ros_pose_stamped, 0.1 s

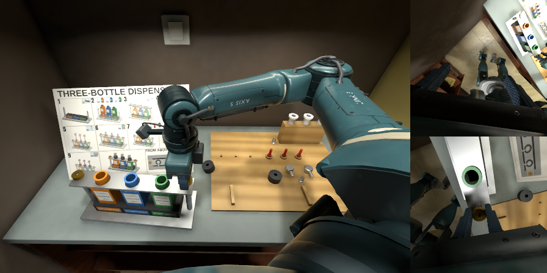R 359 -172 154, 0 0 -100, 77 -64 0, 27. L 331 253 542, 0 0 -100, 0 -100 0, 110. Base. Head -35 41. Camera 98 -48 544, 61 -43 -66, -58 -82 0
right_pose: {position: {x: 0.3588, y: -0.1722, z: 0.1544}, orientation: {x: 0.905, y: 0.426, z: 0.003, w: 0.000}}
right_gripper: {position: 0.0268}
left_pose: {position: {x: 0.3311, y: 0.2532, z: 0.5421}, orientation: {x: 1.000, y: 0.000, z: 0.000, w: 0.000}}
left_gripper: {position: 0.1100}
base: {forward: 0.0000, left: 0.0000, turn_left: 0.000}
head: {pan: -0.614, tilt: 0.721}

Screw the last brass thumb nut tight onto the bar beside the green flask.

right_pose: {position: {x: 0.3588, y: -0.1722, z: 0.1494}, orientation: {x: 0.905, y: 0.426, z: 0.003, w: 0.000}}
right_gripper: {position: 0.0214}
left_pose: {position: {x: 0.3310, y: 0.2531, z: 0.5421}, orientation: {x: 1.000, y: 0.000, z: 0.000, w: 0.000}}
base: {forward: -0.0002, left: -0.0001, turn_left: 0.000}
head: {pan: -0.611, tilt: 0.720}
